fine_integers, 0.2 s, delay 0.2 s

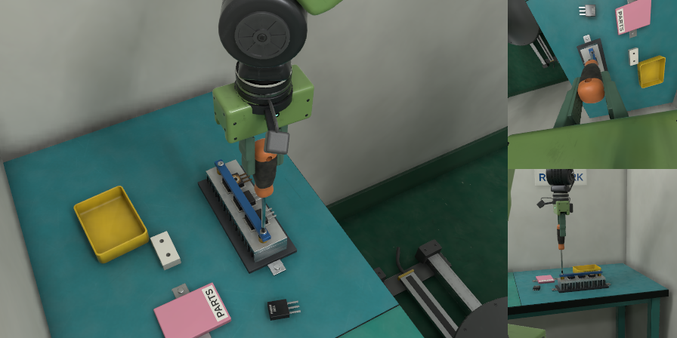R 698 68 222, 0 0 -100, 83 56 0, 31. Base. Camera 625 533 769, 12 -64 -76, -99 -17 -1
69837,6750,22165,14673,27729,7,3078,0,0,0

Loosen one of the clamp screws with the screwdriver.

69837,7091,21773,4826,31058,35,0,-1,5,0
